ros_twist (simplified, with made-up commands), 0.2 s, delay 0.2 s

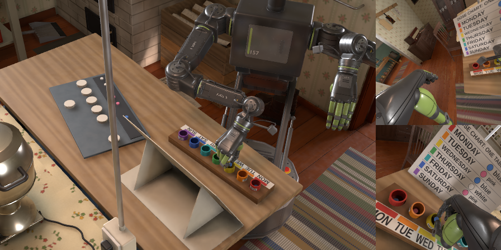R 527 -44 49, 3 -3 -100, 87 -48 4, 1, tips 17 34 107, 19 56 108, 7 44 66, -10 42 58, -22 41 53. L 437 246 285, 0 0 -100, -100 0 0, 96, tips 15 12 123, 21 -106 124, 4 -106 125, -13 -107 122, -28 -104 102. Base. Camera 1689 77 1262, -72 -17 -67, -26 96 4

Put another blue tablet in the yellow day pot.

right_twist: {linear: {x: -0.001, y: -0.002, z: -0.002}, angular: {x: 0.00, y: 0.00, z: 0.00}}
right_gripper: {position: 0.000}
right_thumb: {thumb_x: -0.003, thumb_y: -0.006, thumb_z: 0.005}
right_index: {index_x: 0.000, index_y: 0.000, index_z: 0.000}
right_middle: {middle_x: 0.000, middle_y: 0.000, middle_z: 0.000}
right_ring: {ring_x: 0.000, ring_y: 0.000, ring_z: 0.000}
right_little: {little_x: 0.000, little_y: 0.000, little_z: 0.000}
left_twist: {linear: {x: 0.000, y: 0.000, z: 0.000}, angular: {x: 0.00, y: 0.00, z: 0.00}}
left_gripper: {position: 0.096}
left_thumb: {thumb_x: 0.000, thumb_y: 0.000, thumb_z: 0.000}
left_index: {index_x: 0.000, index_y: 0.000, index_z: 0.000}
left_middle: {middle_x: 0.000, middle_y: 0.000, middle_z: 0.000}
left_ring: {ring_x: 0.000, ring_y: 0.000, ring_z: 0.000}
left_little: {little_x: 0.000, little_y: 0.000, little_z: 0.000}
cmd_vel: {linear: {x: 0.000, y: 0.000}, angular: {z: 0.00}}
